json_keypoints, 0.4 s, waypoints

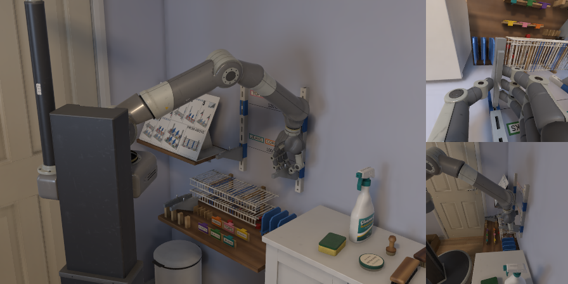R 602 -472 311, 24 10 -97, 48 85 21, 8, tips 0 -17 175, 30 13 177, 0 14 177, -30 14 177. Base. Camera -1366 -697 1131, 91 25 -34, 26 -97 0
{"arm": {"points": [573.1, -483.8, 426.5, 595.0, -483.6, 307.6, 608.3, -459.8, 313.4], "thumb": [0.0, -17.4, 174.6], "index": [30.3, 13.4, 177.4], "middle": [0.0, 13.8, 177.2], "ring": [-30.3, 14.0, 177.3]}, "base": [0.0, 0.0, 0.000]}

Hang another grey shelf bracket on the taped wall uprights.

{"arm": {"points": [583.9, -489.4, 420.0, 607.6, -485.9, 302.0, 617.2, -468.8, 306.2], "thumb": [0.0, 12.1, 158.9], "index": [30.3, -2.4, 170.6], "middle": [0.0, -1.9, 170.4], "ring": [-30.3, -1.6, 170.5]}}
